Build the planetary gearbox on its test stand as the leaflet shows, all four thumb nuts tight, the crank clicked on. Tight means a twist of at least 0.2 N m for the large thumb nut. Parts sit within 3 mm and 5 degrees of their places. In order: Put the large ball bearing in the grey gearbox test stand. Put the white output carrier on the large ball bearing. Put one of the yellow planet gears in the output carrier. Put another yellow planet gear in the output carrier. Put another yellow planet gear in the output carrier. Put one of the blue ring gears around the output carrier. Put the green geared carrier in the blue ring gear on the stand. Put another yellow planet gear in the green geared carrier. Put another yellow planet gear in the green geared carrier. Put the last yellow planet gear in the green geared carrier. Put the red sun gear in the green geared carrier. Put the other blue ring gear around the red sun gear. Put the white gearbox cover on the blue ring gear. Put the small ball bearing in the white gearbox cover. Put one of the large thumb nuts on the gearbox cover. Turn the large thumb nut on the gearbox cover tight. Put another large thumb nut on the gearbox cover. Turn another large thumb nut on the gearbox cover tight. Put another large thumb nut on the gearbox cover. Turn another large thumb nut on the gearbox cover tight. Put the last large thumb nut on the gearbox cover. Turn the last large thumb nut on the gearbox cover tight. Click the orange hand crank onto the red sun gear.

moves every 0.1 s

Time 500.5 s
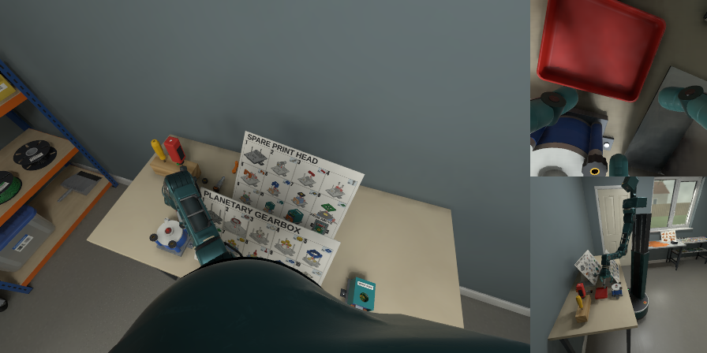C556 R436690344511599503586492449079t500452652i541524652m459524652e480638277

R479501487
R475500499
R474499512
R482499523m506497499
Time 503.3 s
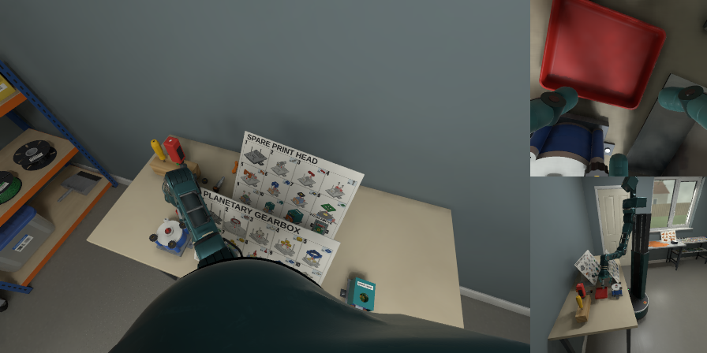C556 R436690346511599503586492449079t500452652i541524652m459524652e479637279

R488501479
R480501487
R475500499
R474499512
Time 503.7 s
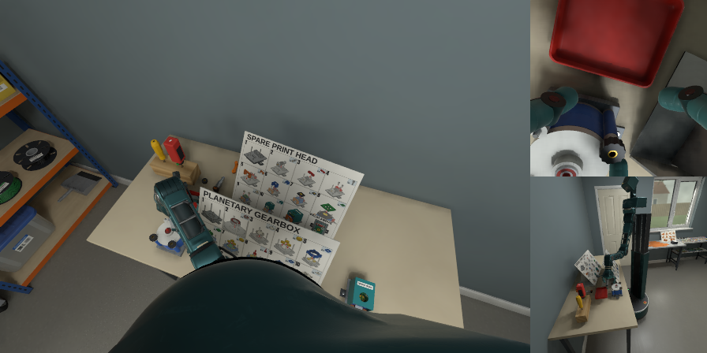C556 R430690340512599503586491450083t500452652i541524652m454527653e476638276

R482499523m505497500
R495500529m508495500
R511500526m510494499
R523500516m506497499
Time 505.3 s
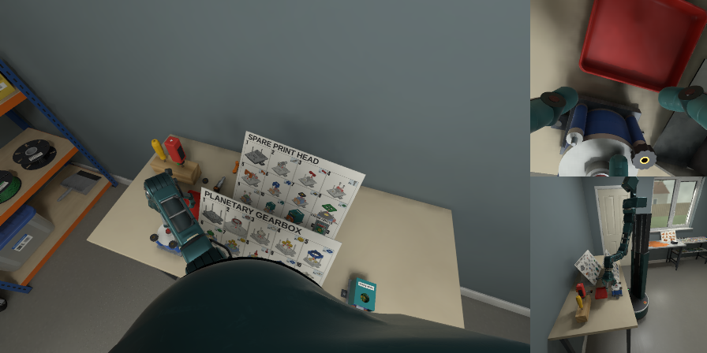C556 R425690342512599503586491449079t500452652i541524652m458524652e474636278

R516499485
R517500491
R511501497
hold
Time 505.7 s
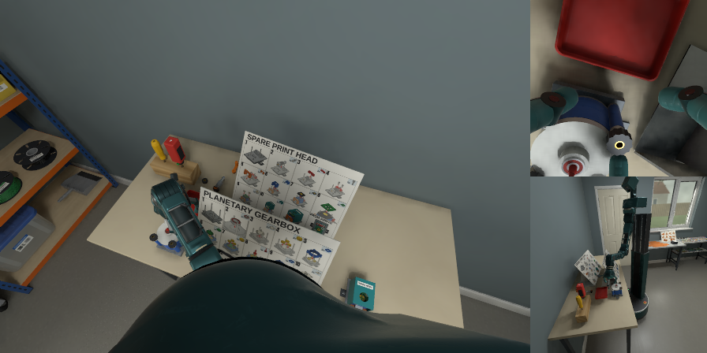C556 R430690338511599504586492449079t500452652i541524652m459524652e478639275

R500500501
hold
R500499498t500503500i497498500m503498500
R501500494499500503500t500509500i492496500m508496500
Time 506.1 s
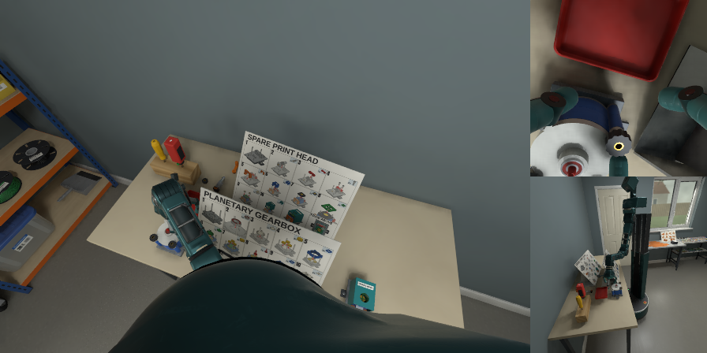C556 R431690338511599503586492449079t500452652i541524652m459524652e478639274

R501501490498500505500t500512500i490494500m510494500
R501502489498500506500t500512500i490494500m510494500
R501501489499500506500t500511500i490494500m510494500
R501500491499500505500t500511500i490494500m510494500
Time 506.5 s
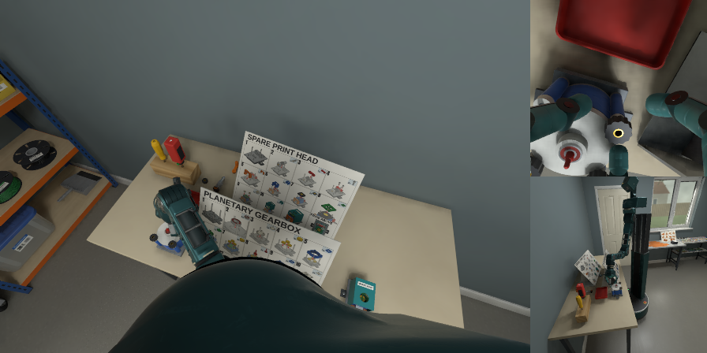C556 R431691333503600501586498449051t500466652i530517652m470517652e482641270

R500500494499500503500t500502499i497498499m503498499
R500501497499500502500t500506498i491495497m509495497
R500501498499496501500t500503500i497498500m503498500
R500501499500480500500t500503500i496498499m504498499
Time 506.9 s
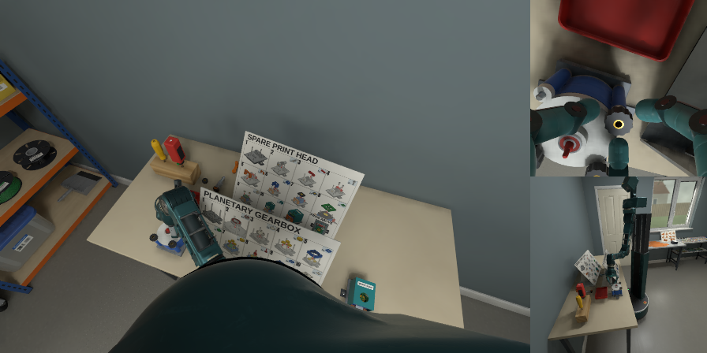C556 R431691331500600500587500451034t500474651i521512651m479512651e483642269

R500500500500464500500t500506498i492495497m508495497
R500500501500456500500t500501501i500500501m500500501
R500499501500454500500t500502500i497499500m503499500
R500499500500454500500t500505499i493496498m506496498
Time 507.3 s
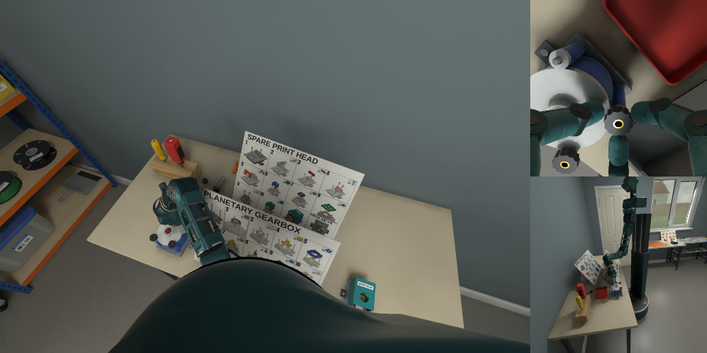C556 R431691331501600500600499507028t500476651i519511651m481511651e481639276

R500500501499459501500t500499501i503502501m497502501
R499500501499475501500
Rt500496502i506503502m494503502
R500500499i503502501
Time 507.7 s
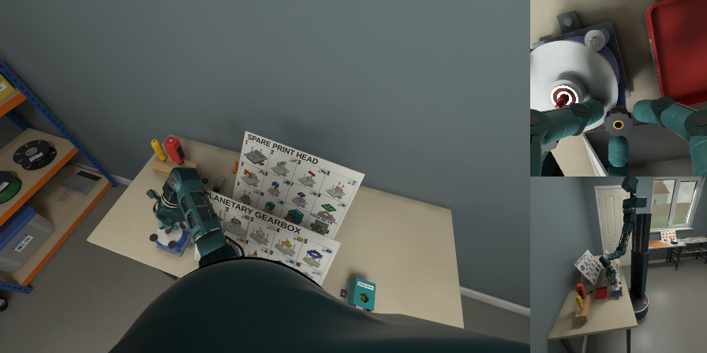C556 R431691331499600500589501545032t500476652i521512652m479512652e479636281

R500500499500500499500i501500501m499500501
R501500500
R500500501500500500500
Rt500504500i497498500m503498500
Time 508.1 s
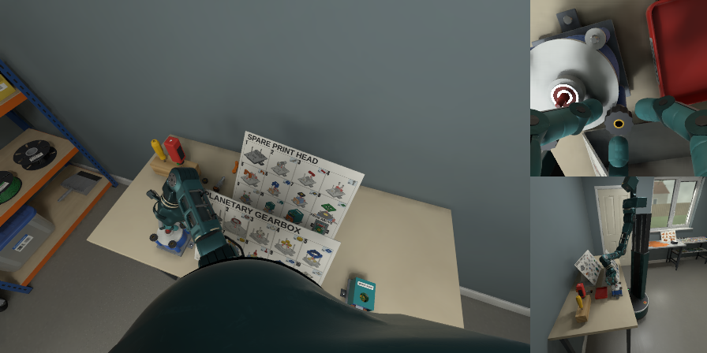C556 R431691331500600500589500545034t500475653i522513653m478513653e479636282

R500500500t500506500i495497500m505497500
Ri495497500
Rt500506500i495497500m505497500
Rt500501500i495497500m505497500
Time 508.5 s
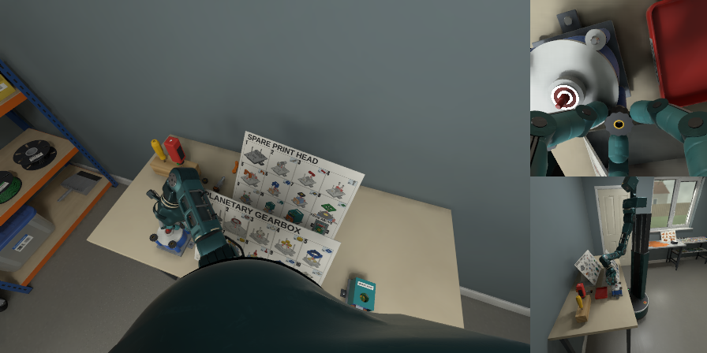C556 R431691331500600500589500545024t500480653i518510653m482510653e479636282

Rt500506497i492495496m508495496
Rt500516491i479488487m520488487
R500500500t500526485i469482476m531482476
Rt500527484i467481474m532481475
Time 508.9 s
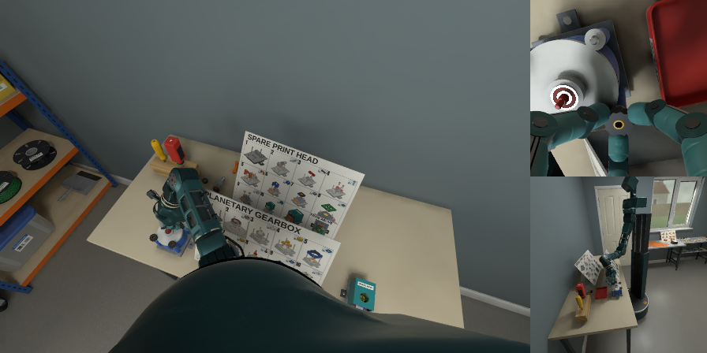C556 R431691331500600500589500545019t500482652i516509652m484509652e479636282

hold
Ri468482476
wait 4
R500498500
hold
hold
R500498500500512500500
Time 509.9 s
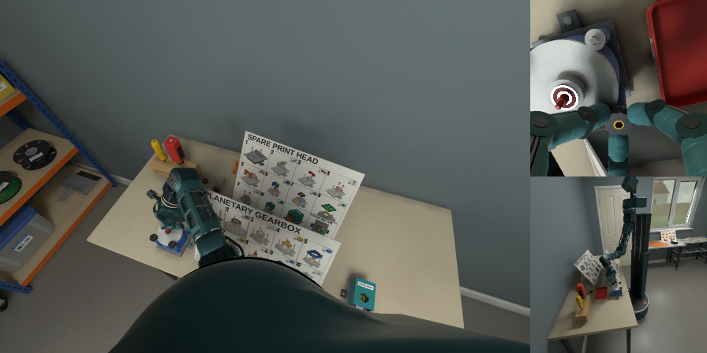C556 R431691331500600500590500544019t500483652i515509652m484509652e479636281

R500498500500524500500
R500498500500530500500
R500498500500528500500
R500498500501518500500
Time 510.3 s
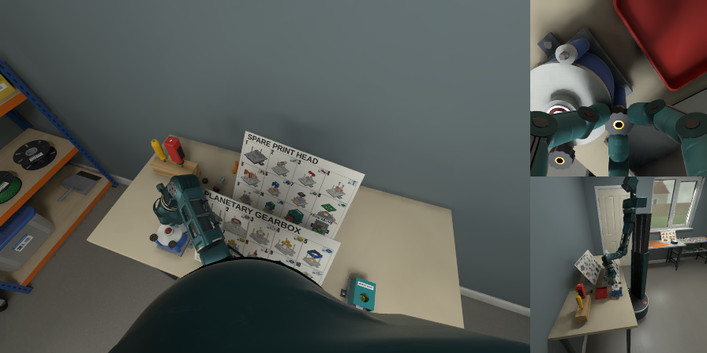C556 R431691331500600499600500505019t500483652i515509652m484509652e481639276

hold
hold
hold
R500498500500512500500
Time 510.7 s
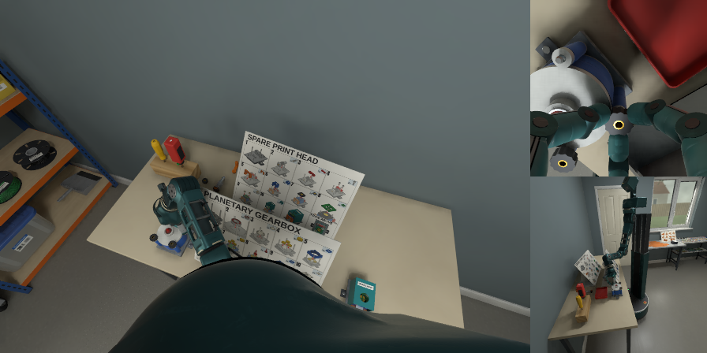C556 R431691331500600500600500502019t500483652i515509652m484509652e482639275

R501498500500525500500
R501498500500530500500
R500498500500528500500
R500498500501518500500
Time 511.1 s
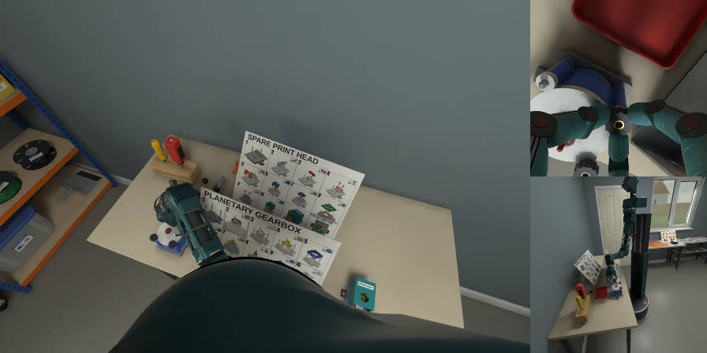C556 R431691331500600499593500462019t500483652i515509652m485509652e483641271

hold
hold
hold
R500498500500507500500
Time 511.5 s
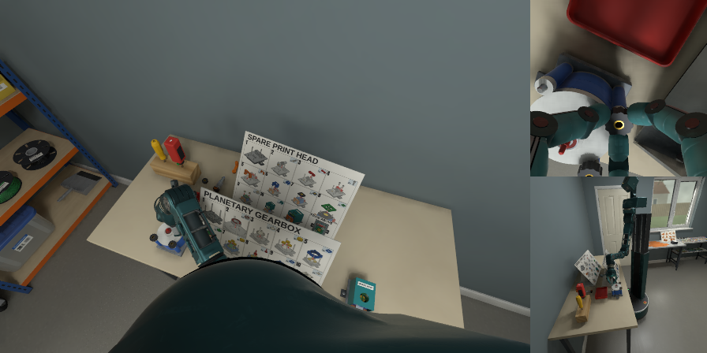C556 R431691331500600500592500460019t500483652i515509652m484509652e483642269

R500498500500514500500
R500498500500518500500
R500497500500517501500
R500497500500511501500
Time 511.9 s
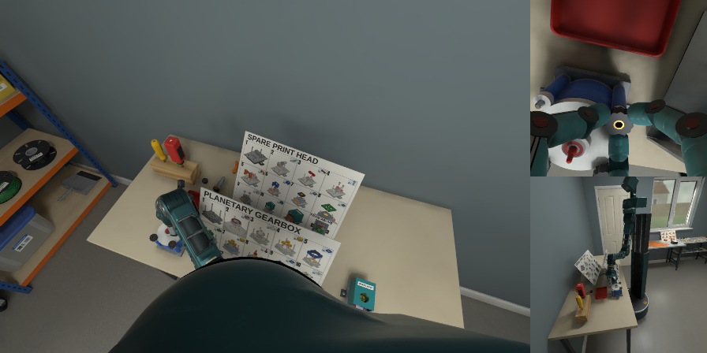C556 R431691331500600500580500441019t500483652i515509652m484509652e483642268

hold
hold
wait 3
Rt500523487i471483478m529483478
Rt500511495i486491492m514491492
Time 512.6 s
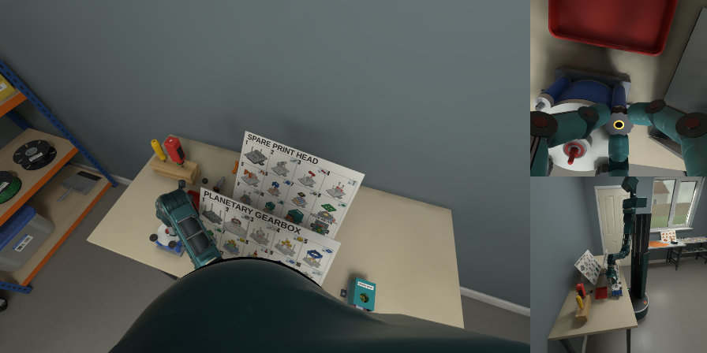C556 R431691331500600500578500438019t500483652i515509652m484509652e483642267

Rt500499500i500500501m500500501
R500498500i501500500m499500500
Rt500498500i501501500m499501500
Rt500498500i501501499m499500499
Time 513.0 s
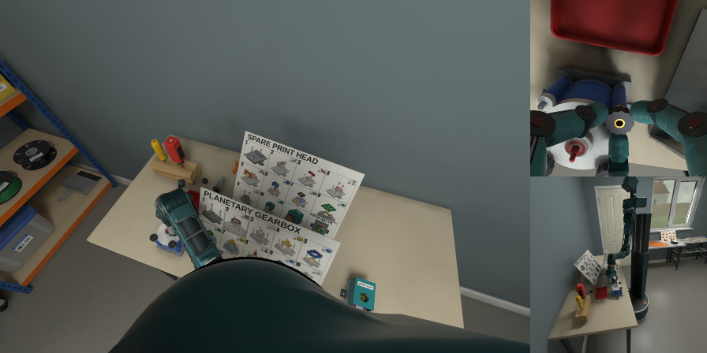C556 R431690332499600500578501438024t500480652i518510653m482511653e483642268

R501500499500500499500t500496500i502501499m498501499
Ri504502499m497502499
Rt500497500
Ri502501500
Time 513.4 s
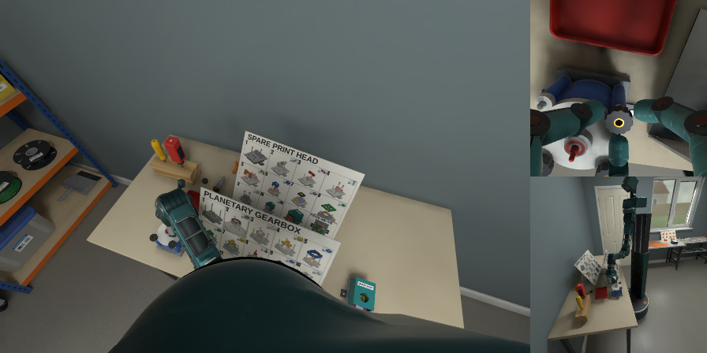C556 R431690331500600500578500438031t500476652i521512652m479512652e483642267

R500501500t500499500
R500501500500485500500
R500500500500465500500
R501500500500452500500
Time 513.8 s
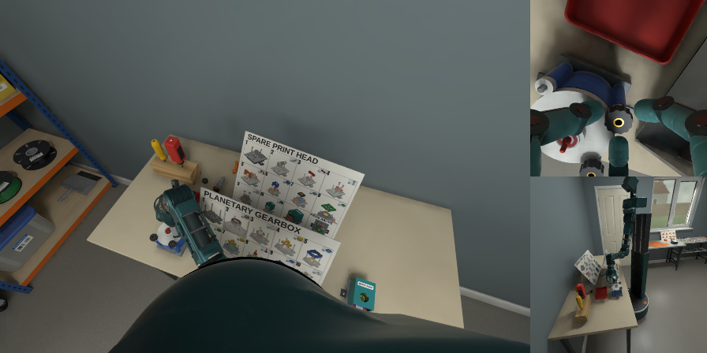C556 R431690331500600500594500466032t500476652i521512652m479512652e483642269

R500500501500448500500
R500499501500447500500
R500499501499448500500
R500499501499463501500
